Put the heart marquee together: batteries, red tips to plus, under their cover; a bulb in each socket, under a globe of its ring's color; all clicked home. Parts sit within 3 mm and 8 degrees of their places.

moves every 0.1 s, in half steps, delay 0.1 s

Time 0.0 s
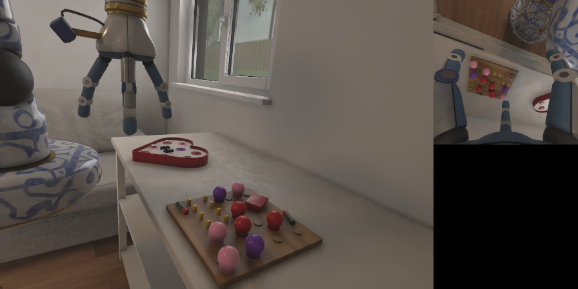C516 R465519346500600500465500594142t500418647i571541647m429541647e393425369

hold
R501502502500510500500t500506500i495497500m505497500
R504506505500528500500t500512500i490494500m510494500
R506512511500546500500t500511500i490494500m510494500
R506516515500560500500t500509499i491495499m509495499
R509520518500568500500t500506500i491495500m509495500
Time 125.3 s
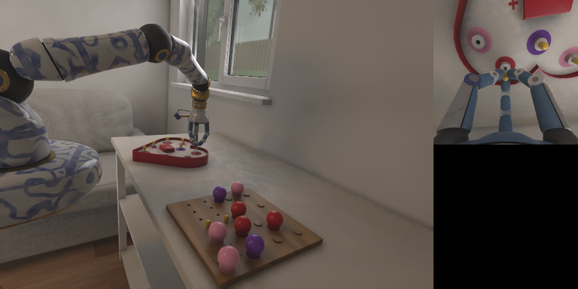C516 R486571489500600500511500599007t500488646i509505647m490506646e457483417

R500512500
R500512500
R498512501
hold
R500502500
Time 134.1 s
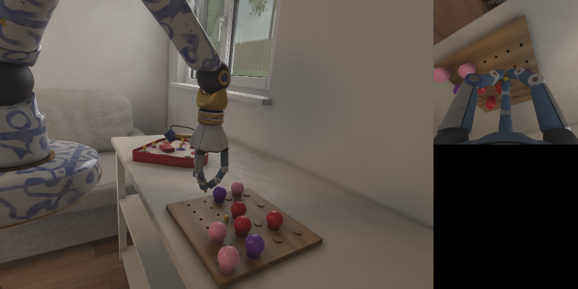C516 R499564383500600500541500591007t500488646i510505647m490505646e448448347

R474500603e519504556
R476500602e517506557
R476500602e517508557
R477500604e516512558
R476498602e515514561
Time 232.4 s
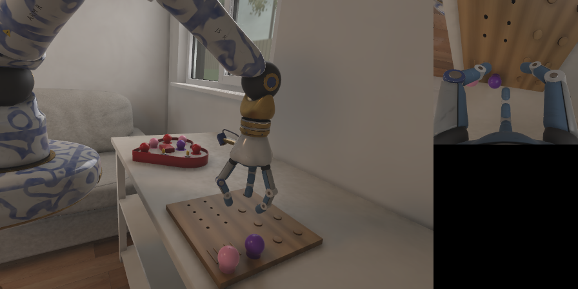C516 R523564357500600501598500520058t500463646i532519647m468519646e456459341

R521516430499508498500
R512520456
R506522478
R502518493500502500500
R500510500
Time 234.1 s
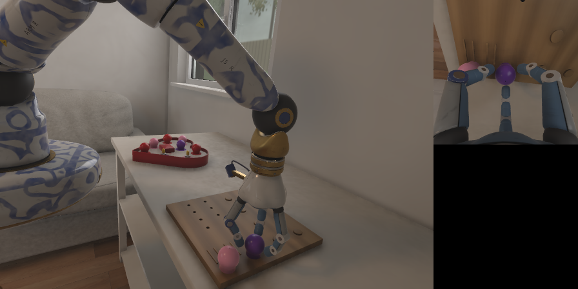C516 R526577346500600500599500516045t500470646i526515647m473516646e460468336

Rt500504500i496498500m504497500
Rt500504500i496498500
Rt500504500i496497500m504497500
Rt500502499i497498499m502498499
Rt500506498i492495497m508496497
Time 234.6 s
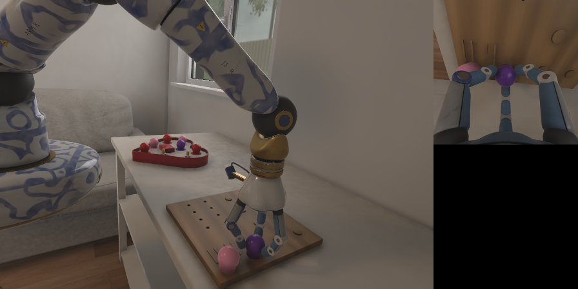C516 R526578346500600500599500516036t500474647i522513647m477513647e460468336

Rt500510496i487492493m513493494
Rt500511496i486492493m513493494
hold
R500498500
R500488500i488492494
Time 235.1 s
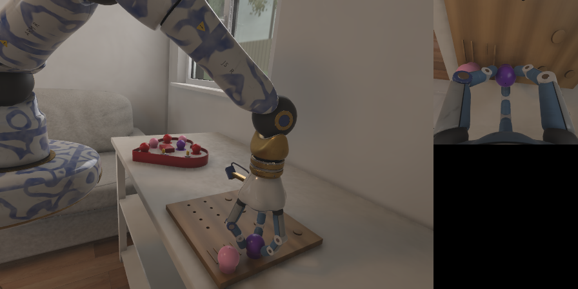C516 R526578346500600500599500516034t500475646i521513646m478512646e460468336

R500476500
R499456498
R497438502e478470501
R486430525e473458507
R471436549e471450521
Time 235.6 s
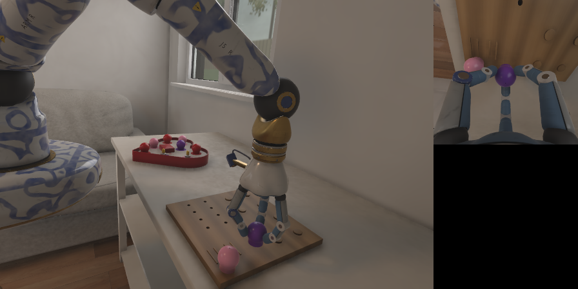C516 R526569347500600500599500516034t500475646i521512646m479512646e457463337

R459458572e474452532
R450484587e480462537
R446496592e484468539
R446498592e488472541
R446498592e489474543
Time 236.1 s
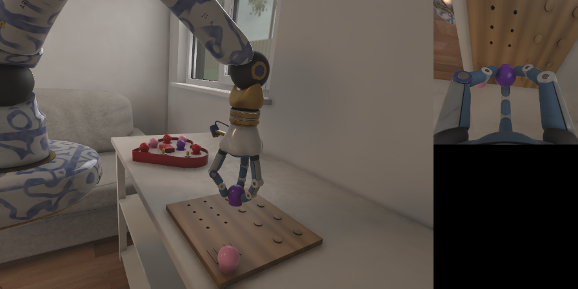C516 R515559366500600500599500516034t500475646i521512646m479512646e450451345

R447500594e490478544
R447500594e492482543
R446500592e493486545
R446500592e493488545
R446500592e494490546
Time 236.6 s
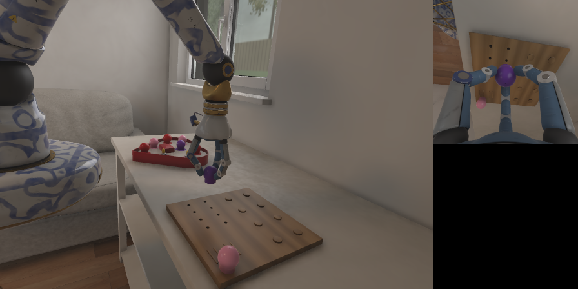C516 R499559394501600500599499516034t500475646i521512646m479512646e447444360

R448498591e496492548
R448498591e497496550
R446500592e497500550
R446500592e498502551
R446500592e499504553
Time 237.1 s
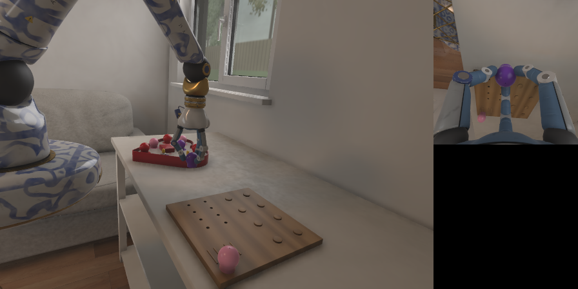C516 R485559420500600500599499516034t500475646i521512646m479512646e445443374

R446500592e499506553
R446500592
R446498592501500502500
R447498594
R448500591
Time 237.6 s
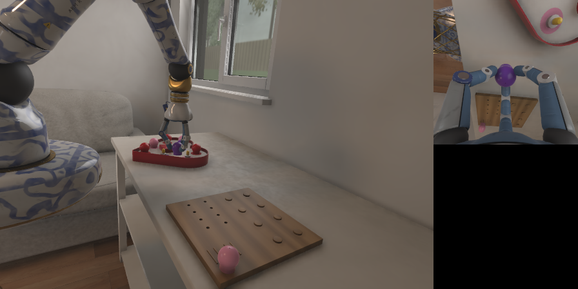C516 R472559442500600500599500516034t500475646i521512646m479512646e445444386

R446500592
R448500591e497524557
R455506578
R464512562
R475516541
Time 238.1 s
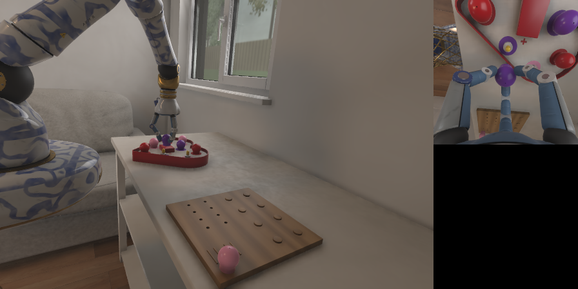C516 R459560467500600500599500516034t500475646i521512646m479512646e443450402

R488518521
R498514507t500511495i489491494m512494495
R498508501
R500504500
hold
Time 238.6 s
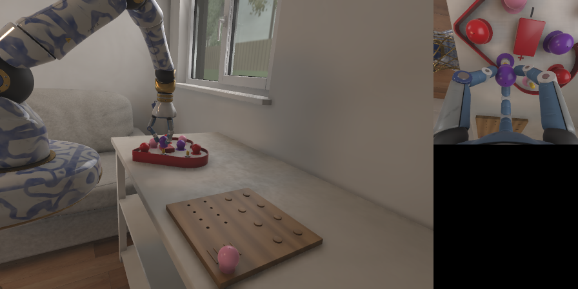C516 R455564473500600500599500516034t500475646i522512646m479513646e443453407

hold
R499500498
hold
hold
Rt500510496i487492494m511492495
hold
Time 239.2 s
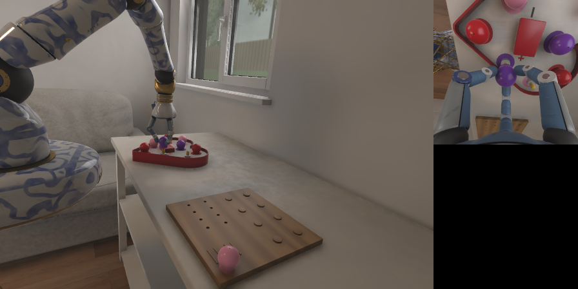C516 R455564473500600500599500516034t500475646i522512646m479513646e443453408

R500502500
R500514500
R498528501
R498530501
R499524498
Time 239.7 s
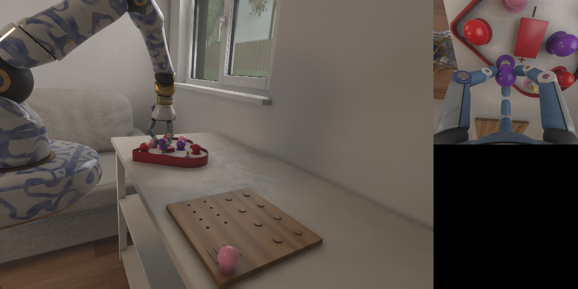C516 R455567473500600500599500516034t500475646i522512646m479513646e444455409

R499520498
R500518500
R500510500
hold
hold
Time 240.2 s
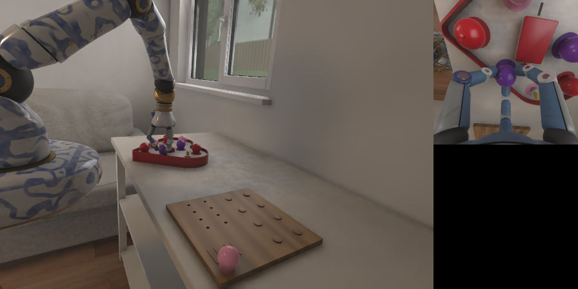C516 R455573473500600500599500516034t500475646i522512646m479513646e445457411

hold
R500506500t500513495i484490493m515491493
R500514500t500522490i474484485m525485485
R500520500t500527486i468480478m531481479
R500524497t500527485
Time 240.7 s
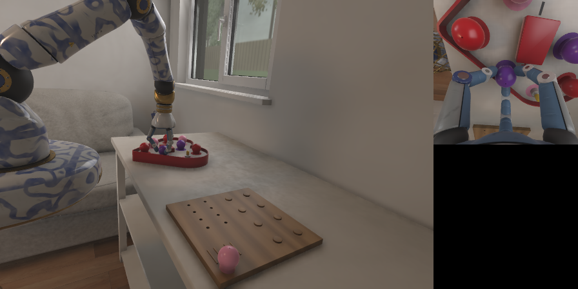C516 R455574473500600500599500516032t500476646i521512646m479512645e445458411

R500528497498500501500
R499530498t500526487i467481478m531482480
R499530498
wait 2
R500512500t500521491i473483484m526484485
R500498500t500517493i477486488m522487489
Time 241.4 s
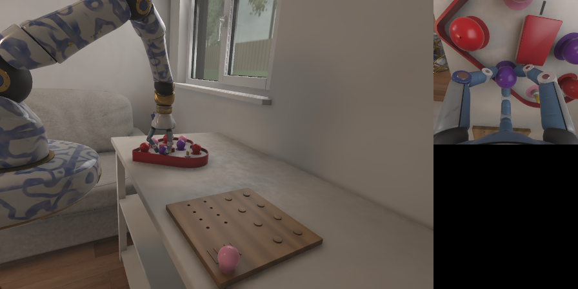C516 R455575473500600501599500516032t500476645i521513645m480512644e445458412

R500496500t500515494i480488490m519488491
R500496500t500514495i482489491m517490492
R500496500t500513495i483490492m516491492
Rt500512496i484491493m515492493
Ri485491493m514492493
Rt500511496m514492494
Rt500508497i489494496m510494496
Rt500503499i496498499m504498499
R500500500t500499500i501500500m500500499
R500498500t500499500i501500500m499500500e505502496
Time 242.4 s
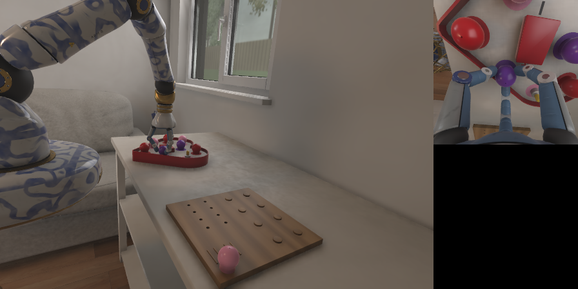C516 R455574473500600500599500516034t500475646i522513646m479512646e445458412

R500494500t500498500i501501500m499501500
R499482498t500498500i502501500m499501500
R501466494t500494500i505503500m495503500
R511458474t500491500i508504500m492505500
R520460450i507504500
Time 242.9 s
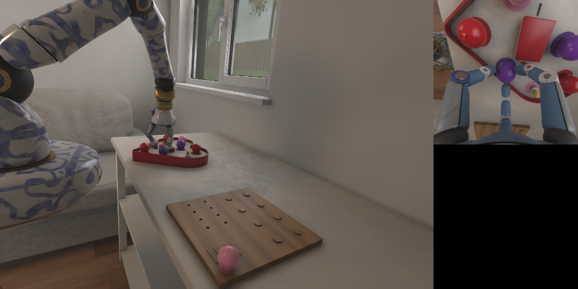C516 R455570472500600500599500516041t500471646i525514647m476514646e445456409

R531472425m495503500
R541488408
R545496400e509474431
R545500400i501500500e507480432
R544500398e503482436
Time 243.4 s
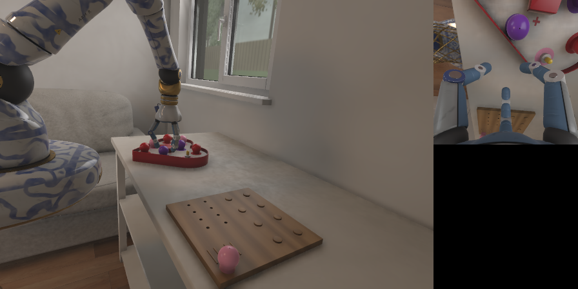C516 R464564452500600501599500516057t500463646i531518647m469518646e445447393

R544500401e499482438
R544500398e500486440
R544500401e499488441
R545500400e497492442
R545500400499500498500e496494444
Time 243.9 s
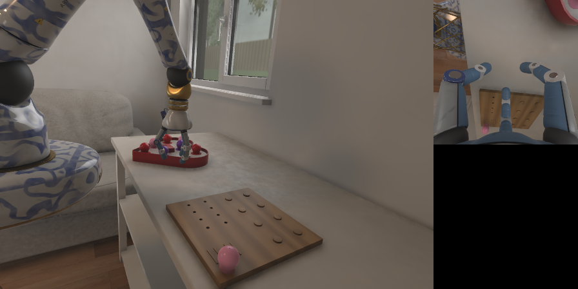C516 R475564424499600501599500516057t500463646i532518647m469519646e445442376

R544500398e497496445
R542500399e498500447
R544500398e498504447
R545500400e499506448
R544500401e500508450
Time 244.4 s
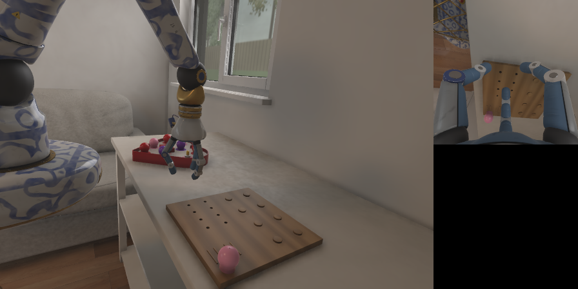C516 R487564396500600501599500516057t500463646i532518647m469519646e444442360

R544500401e500510450
R544500398e500514450
R544500398e502516452
R545498400e502518452
R544500401e504522452
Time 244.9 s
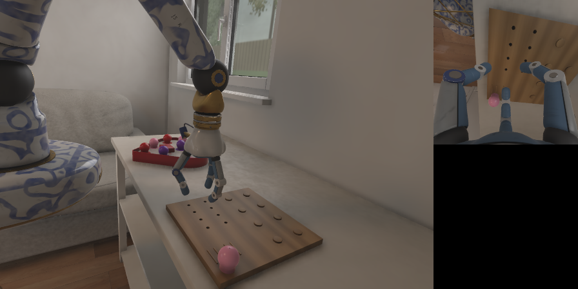C516 R499564369500600501599500516057t500463646i532518647m469519646e444445346

R544500401e506526454
R544502401e507528455
R538510413e509530461
R530516433e510530470
R519520461e511524482
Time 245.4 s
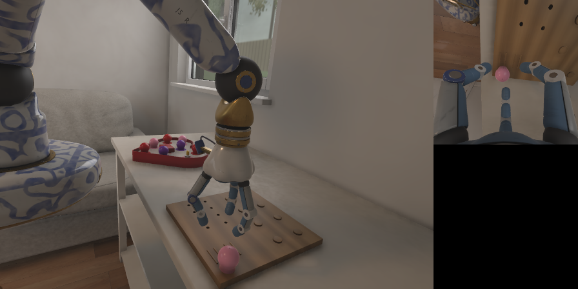C516 R510565342499600501599501516058t500463646i532518647m469519646e446453333

R509522481
R502518493
R500510497
R500504500
hold
